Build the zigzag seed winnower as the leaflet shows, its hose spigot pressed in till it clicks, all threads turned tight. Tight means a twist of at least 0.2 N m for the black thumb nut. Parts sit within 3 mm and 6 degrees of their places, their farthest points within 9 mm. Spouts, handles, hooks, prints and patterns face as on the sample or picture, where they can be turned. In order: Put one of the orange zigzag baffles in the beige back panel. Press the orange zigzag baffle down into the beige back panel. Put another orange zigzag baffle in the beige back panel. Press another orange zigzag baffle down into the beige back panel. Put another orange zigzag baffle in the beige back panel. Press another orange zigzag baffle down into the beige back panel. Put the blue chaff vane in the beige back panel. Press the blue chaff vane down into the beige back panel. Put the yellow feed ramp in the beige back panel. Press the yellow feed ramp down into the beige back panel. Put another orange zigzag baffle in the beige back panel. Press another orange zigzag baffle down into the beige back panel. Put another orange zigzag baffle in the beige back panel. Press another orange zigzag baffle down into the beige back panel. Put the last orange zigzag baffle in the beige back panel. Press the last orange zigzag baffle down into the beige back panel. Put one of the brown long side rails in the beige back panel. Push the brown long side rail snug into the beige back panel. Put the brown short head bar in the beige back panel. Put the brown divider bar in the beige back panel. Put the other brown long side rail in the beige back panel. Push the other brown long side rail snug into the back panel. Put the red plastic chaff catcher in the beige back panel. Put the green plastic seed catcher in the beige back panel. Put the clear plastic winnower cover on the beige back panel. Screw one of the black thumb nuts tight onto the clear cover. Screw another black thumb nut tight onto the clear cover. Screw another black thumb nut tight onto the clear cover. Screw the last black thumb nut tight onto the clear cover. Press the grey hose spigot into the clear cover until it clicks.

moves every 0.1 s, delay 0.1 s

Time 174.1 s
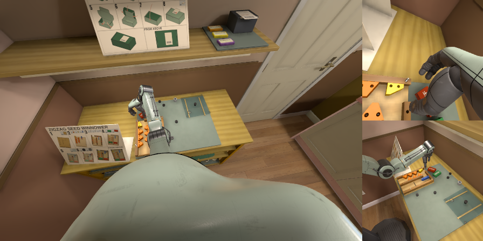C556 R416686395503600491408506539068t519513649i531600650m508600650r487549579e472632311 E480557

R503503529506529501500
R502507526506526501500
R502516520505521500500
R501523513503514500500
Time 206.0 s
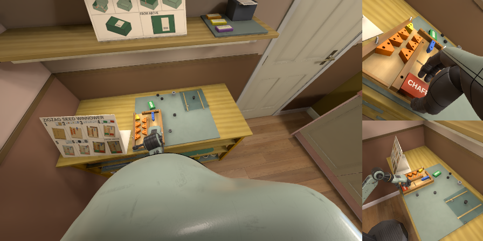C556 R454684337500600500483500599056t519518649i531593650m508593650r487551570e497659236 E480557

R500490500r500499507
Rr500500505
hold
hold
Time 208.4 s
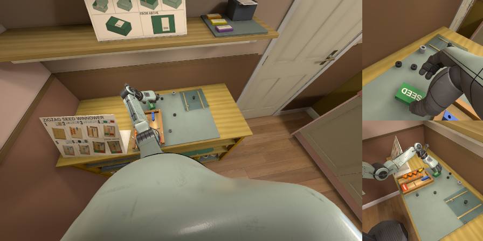C556 R435678421486594530591500542068t519513649i531600650m508600650r487549579e457625312 E480557

R499516502501501500500
R499513500
hold
R500501500
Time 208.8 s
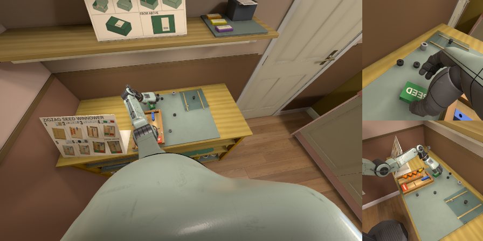C556 R435685422487594531592500540068t519513649i531600650m508600650r487549579e456624313 E480557

hold
hold
R500507500t500504500i500498500m500497500
R500515500t500507500i500495500m500495500
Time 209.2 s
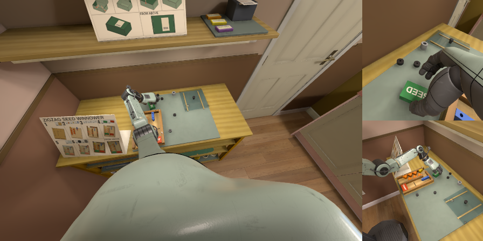C556 R435686422486594531592500540067t519513649i531599650m508599650r487549579e456624313 E480557

R500517500m500495500
R500514500i500495500m500495500
R501510499t500504500i500495500m500494500
R501506499i500495500m500494500
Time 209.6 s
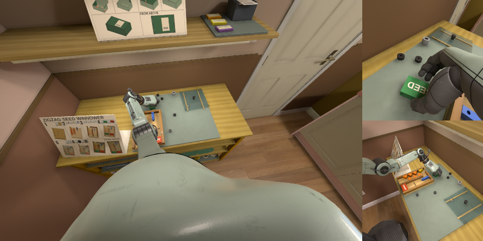C556 R435692422486594531592500540054t519520649i531593650m508592650r487549579e456623314 E480557

Rt500503500i500495500m500494500
Rt500504500i500494500m500494500
Rt500504500i500494500m500494500
Rt500499500i500494500m500499500
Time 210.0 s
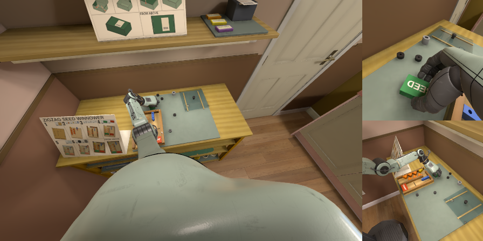C556 R435693422486594531592500540045t519522649i531587650m508586651r487549579e456623314 E480557

Rt500503499i500498499m500498499
Rt501510498i499497499m500496498r500500498
R499499500t501517498i499496499m500493498r500500496
R500494500t501517498i499493499m500492498
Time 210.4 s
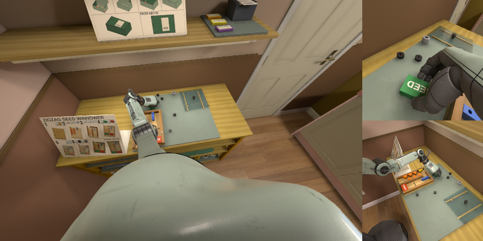C556 R435693422486594531592500540043t520523648i530586650m508586650r487549577e456623314 E480557

R500486500r500500497
R500475500t501515497i499492498m499490497r500500497
R500465500r500500497
R501463500r500501497
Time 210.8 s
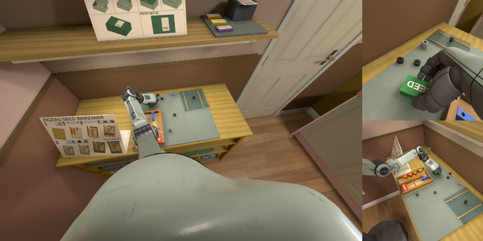C556 R435682422486594531592500540039t521525649i530581649m508586650r487549573e457625313 E480557

R503467498500501500500t499514497i500498500m500489497r500501497
R512478493500504500500
R522489487500507500500r500501497
R535497480499510500500
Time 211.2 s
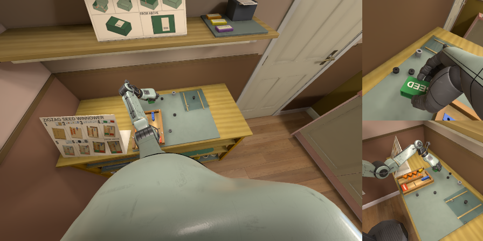C556 R440672419488594532594500535039t521526648i530581649m508587651r487550570e459628310 E480557

R545500475499512500500
R550501472500514500500t498514497m500488496r500501498
R551501471500515499500
R551501470500515499500
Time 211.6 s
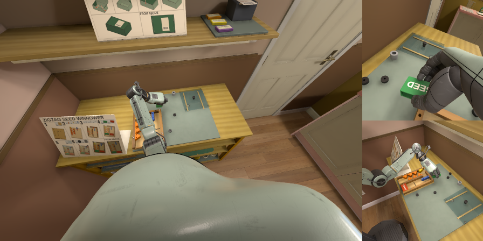C556 R461672407494594534599500516039t520526648i530581649m508587651r487551567e468638302 E480557

R551501470500515499500
R551501471499515500500
R552501471499515500500
R550501472499514499500
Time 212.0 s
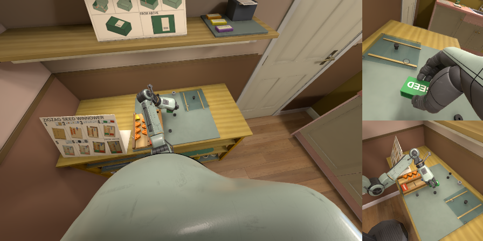C556 R483672394501594534600501494039t520526648i530581649m508587651r487551567e477645294 E480557

R545504475499513499500
R534512481500510499500
R522522487500507499500
R511531494
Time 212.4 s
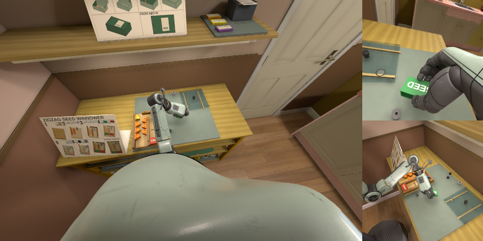C556 R498677385507594534598500479039t520526648i530581649m508587651r487551567e483650288 E480557

R504535499
R501529500
R500518500
R499508500
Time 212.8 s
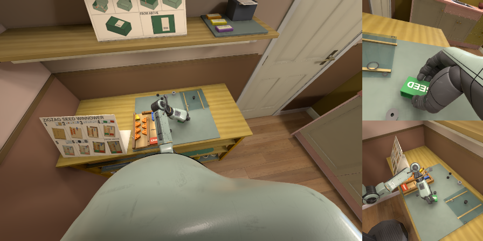C556 R500689385508594533598500478039t520526648i530581649m508587651r487551567e484651286 E480557

Rt498514497i500499500
hold
hold
R498503497510499493500
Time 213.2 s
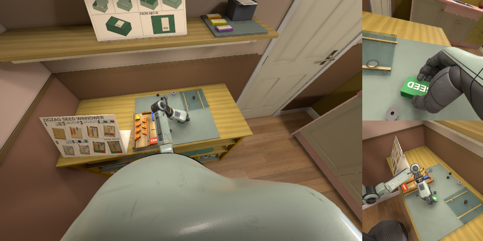C556 R499690385507594533598500478039t519526648i530581649m508587651r487551567e484651286 E480557

R496507495518498487500
R496508495513498491500
R499505498505499497500
hold
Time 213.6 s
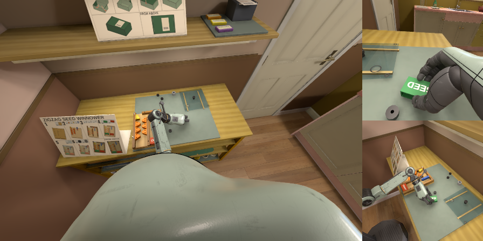C556 R499692384518585549598491480039t519526648i530581649m508587651r487551567e484654277 E480557

hold
hold
hold
hold
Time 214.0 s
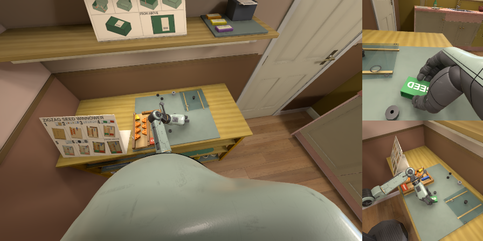C556 R499692384518585549598491480039t519526648i530581649m508587651r487551567e484654277 E480557

hold
Rt499507499i500499500m500493498
R500500500500500501500t499500500i500499500m500499500
Rt500499500i500501500m500501500
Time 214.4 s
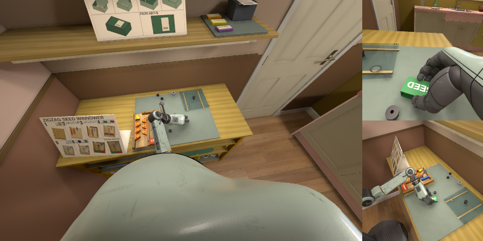C556 R499692384517585549598492480040t519525648i530580649m508588651r487551567e484654276 E480557

hold
Rt501500500i500502500m500501500
Rt500499500i500502500
Rt500495499i500507500m500505499r500500501
R500498500t500491500i500514501m500509499r500498506
R500492500t500490500i500515501m500510499r500497508
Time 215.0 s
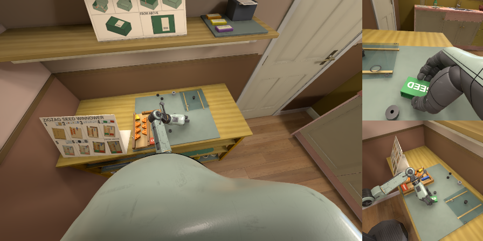C556 R499692384517585549598492480049t519521648i530586649m508592651r487551568e484654276 E480557

R500487500500498500500r500497508
R501483500499492500500i500505500r500499506
R502483500498486500500r500500504
R503490501496479501500r500501503
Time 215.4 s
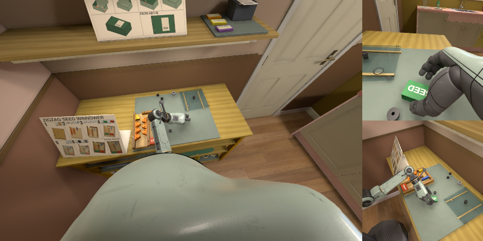C556 R499686384513586550599492488068t519513648i530599650m508600650r487548577e485655273 E480557

R503496502495474501500r500500502
R503499502495471500500r500500501
R503500502495470499500
R502500503496470498500
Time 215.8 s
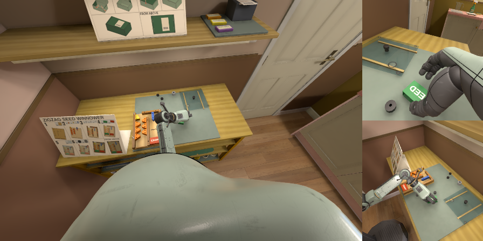C556 R499685385493590543596494529068t519512648i530599650m508600650r487548580e490658265 E480557

R502499503496471498500
R502500502496472498500
R502500503496472498500
R501500504497472497500
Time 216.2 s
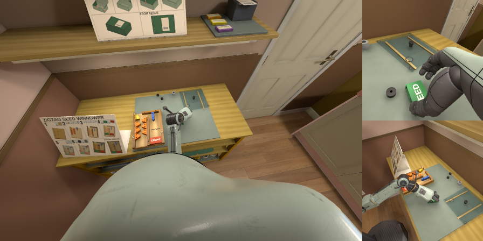C556 R499685386479593531574494567068t519512648i530599650m508600650r487548580e494658262 E480557

R501499504497473497500
R501499503497472496500
R501500503497471496500
R501500503497471496500
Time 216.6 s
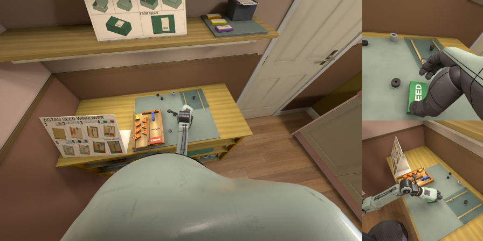C556 R499685386474595516539495592068t519512648i530599650m508600650r487548580e497657267 E480557

R500500503498470495500
R500500503499470495500
R500500503500470495500
R500499503500470494500
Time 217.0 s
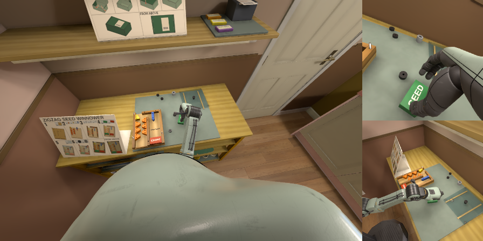C556 R500685387478597502494496600068t519512648i530599650m508600650r487548580e501654277 E480557

R499499502500470494500
R499500502501469495500
R499500502502469495500
R499499502502470495500
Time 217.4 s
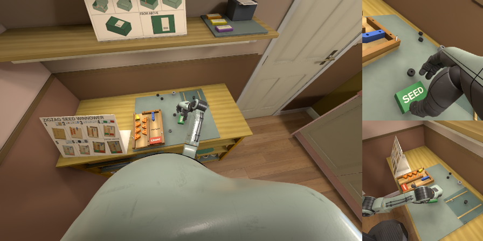C556 R500685388487599495449498586068t519512648i530599650m508600650r487548580e505649288 E480557

R499500501503470496500
R500500501503470496500
R500500501504470496500
R499499501504472497500
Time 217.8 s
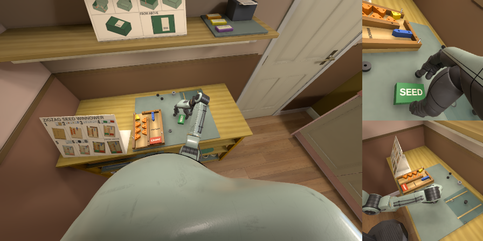C556 R500685389496600496416499554068t519512648i530599650m508600650r487548580e508643299 E480557

R500500501503476498500
R500500501502483499500
R500500500501490499500
R500499500501495499500
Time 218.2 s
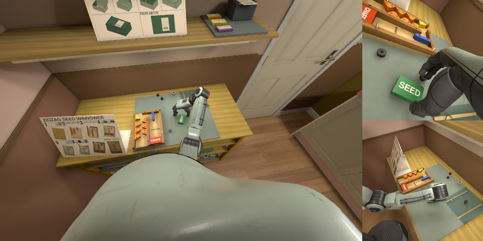C556 R500685389500600500403500524068t519512648i530599650m508600650r487548580e509639305 E480557

hold
hold
R499502500t501501500
R499508499499499500500t501505500i500496500m501496500
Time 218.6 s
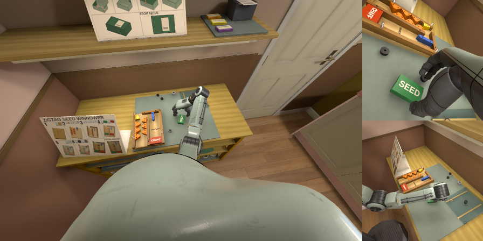C556 R500685389500600501402500521068t519512648i530599650m508600650r487548580e509639305 E480557

R499514499499498501500t500506500i500495500m501495500
R499516500i500495500m500495500
R500515500500500500500t500504500i500495500m500495500
R500510499t500504500i500495500m500495500
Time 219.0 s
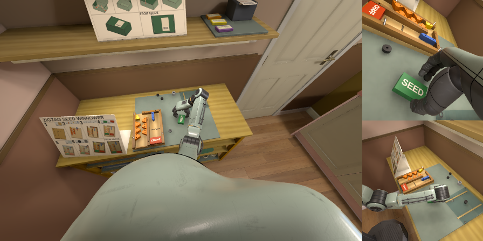C556 R499690389499600500402499520058t519518648i530594650m508595650r487548580e509638305 E480557

R500506499i500495500m500495500
Rt500504500i500495500m500495500
Ri500495500m500495500
Rt500504500i500495500m500495500
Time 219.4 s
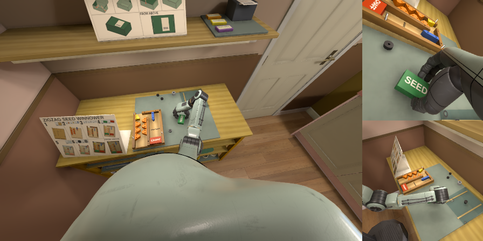C556 R500693389500600500402500520047t519522648i530588650m508589650r487548580e509639305 E480557

Rt500499500i500499500m500495500
Rt500503500i500498500m500499500
Rt501510499i500496499m500497499r500500497
R500499500t501516498i500493499m500495498r500500496
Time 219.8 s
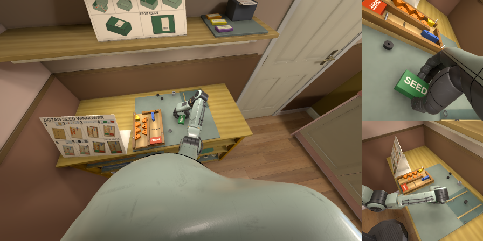C556 R500693389500600500402500520046t519521649i530586650m508586650r487548579e509639305 E480557

R500493500t501516497i499493498
R500485500t501517497i499491498m499492497r500500497
R499473499t501516497i499490498r500500497
R496464497500501500500r500500497
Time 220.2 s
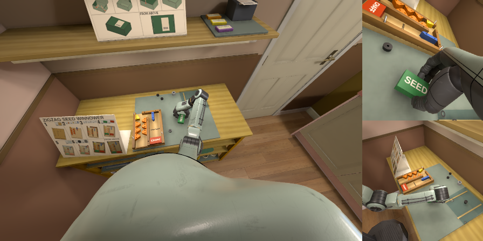C556 R500688389500600500402500520043t520524649i531586650m508586650r487548575e509639305 E480557

R488464491500506500500m500492498r500501497
R480470484499510500500r500501497
R473480477499514500500
R467490473500517500500i499491498r500501497
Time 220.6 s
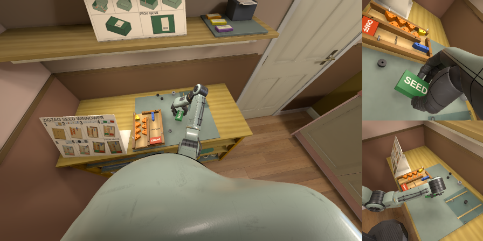C556 R493673384500600500405500530043t519523649i531585650m508586650r487549571e505644298 E480557

R463497470500519500500
R459499466499521501500
R456500464499522501500r500502499
R453501462500523500500
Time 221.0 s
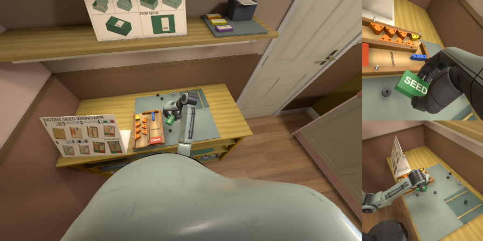C556 R476672370500600500418500558043t519523649i531585650m508586650r487550568e496654278 E480557

R453500462500524500500
R457500464500522501500
R462500468500519501500
R465500471500518501500
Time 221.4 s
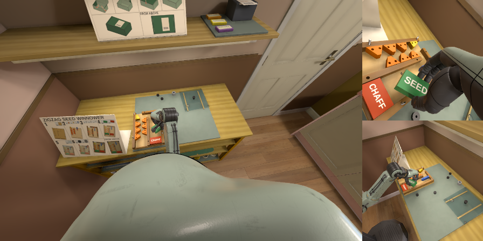C556 R457672354500600500443500582043t519523649i531585650m508586650r487552568e491659258 E480557

R467500474499517501500
R468501474499516501500
R468501474499515501500
R468500475500515501500
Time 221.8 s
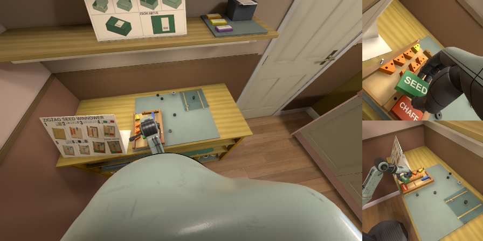C556 R442672342500600500466500594043t519523649i531585650m508586650r487552568e491660250 E480557

R473503479500514500500
R484511487499509500500
R493516494
R498516498499501501500
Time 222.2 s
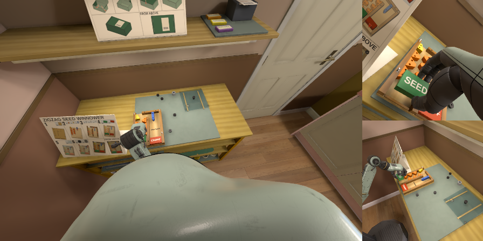C556 R432675335500600500482500598043t519523649i531585650m508586650r487552568e491660248 E480557

R500512500
R500506500
hold
hold
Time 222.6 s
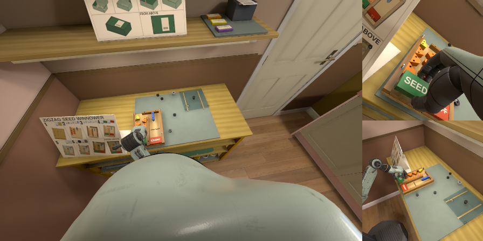C556 R432679334499600499483501599043t519523649i531585650m508586650r487552568e492660247 E480557

hold
R501502501501501500500
R501504502
R500507501
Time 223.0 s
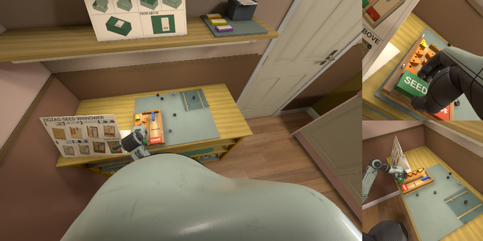C556 R432680335499600500484500599043t519523649i531585650m508586650r487552568e492660246 E480557

R500510500501500501500
R500511500
R500511500
R500510500
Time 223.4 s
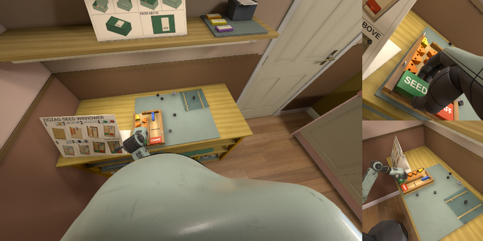C556 R432685335498600501484499599043t519523649i531585650m508586650r487552568e494660244 E480557

R500509499
R500507499
R499505500
hold
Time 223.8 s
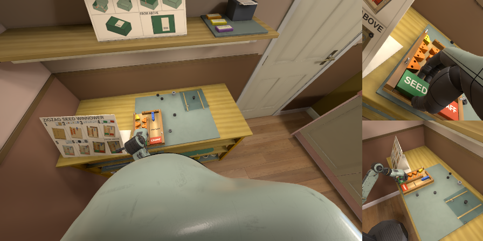C556 R432688335498600501484499599043t519523649i531585650m508586650r487552568e495660243 E480557

R500500500
hold
hold
R500499499500500499500t501508499i499496499m500496499
R501499497t500501500i500499500m500499500
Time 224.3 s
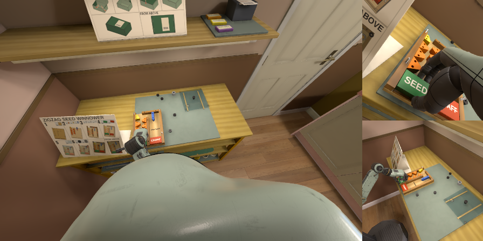C556 R432688335499600501484499599043t519523649i531585650m508586650r487552568e495660243 E480557

R501498497500499499500t500499500i500501500m500501500
R501498497
R501498497499500499500t500499500i500501500m500501500
R500498498t500499500
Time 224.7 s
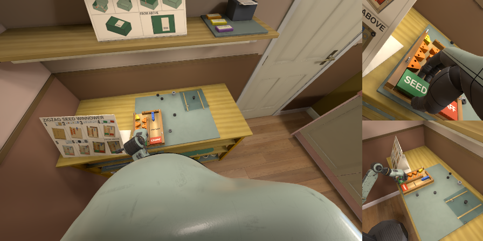C556 R432687334500600501483499599047t519522649i531588650m508588650r487552568e495660243 E480557

R500494499t500495500i500504500m500504500r500500501
R500489500i500506499m500506499r500498505
R500484500t500498500r500497508
R500483500i500502500m500502500r500497508
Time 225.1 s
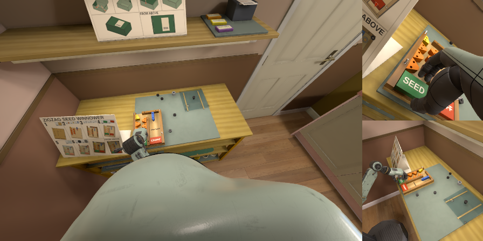C556 R432683333500600500483500599057t519518649i531594649m508594649r487550573e494660245 E480557

R500490500r500499506
Rr500500504
hold
Rr500500501
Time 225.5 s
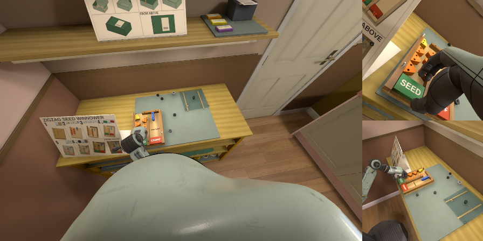C556 R432680333500600500483500599056t519519649i531594650m508594650r487549579e493660246 E480557

R501500501t500502500i500498500m500498500
R505500505500502500500t500505500i500495500m500495500
R510500512500505501500i500495500m500495500
R519500522500509502500t500505500i500495500m500495500
R528499532500512503500t500504500i500496500m500496500
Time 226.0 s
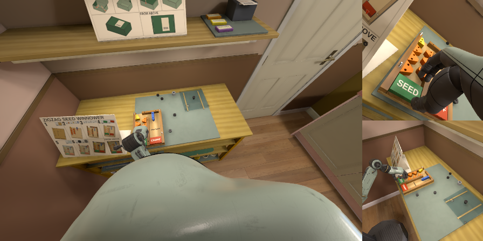C556 R436680337499600500488500599047t520523649i531589650m508589650r487549579e492660247 E480557

R535500539500515504500t500500499i500499500m500499500
R539500543501517504500t500504499i500497499m500497499r500500499
R539499543501518503500t500501500i500499500m500499500r500500501
R539500543501518503500
